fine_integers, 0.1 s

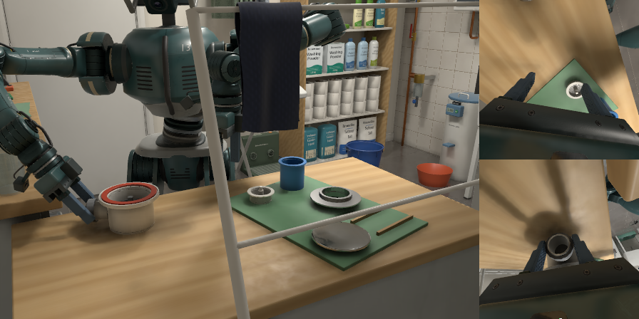R 516 -126 35, -2 59 -81, -100 -4 0, 50. L 465 163 116, 0 -2 -100, -93 36 -1, 90. Base. Camera 1381 179 444, -94 1 -33, 2 100 -2
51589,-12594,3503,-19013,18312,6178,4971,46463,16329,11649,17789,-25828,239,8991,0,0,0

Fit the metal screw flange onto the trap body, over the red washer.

51593,-12563,3489,-19000,18322,6174,4386,46178,21725,11349,19219,-24769,53,8991,-8,1,3
